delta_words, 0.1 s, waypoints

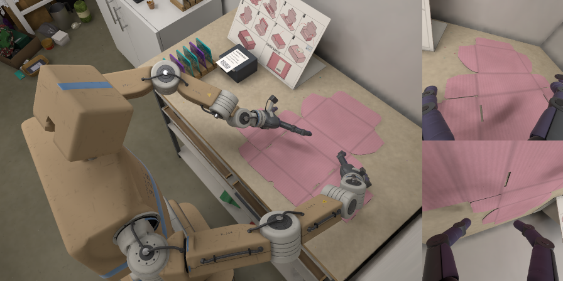R 358 1057 539, 32 65 69, -64 -39 66, 79, tips 0 -48 146, 0 47 147. L 187 1051 727, 83 50 25, 46 -35 -82, 126, tips 0 102 126, 0 -101 129. Base. Camera 1968, -9 84 53, 99 11 0

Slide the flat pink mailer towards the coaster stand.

R down 25 open 1t500500500i500500500 L down 20 away 5 tipaway 0t500500500i500499499 B501500500
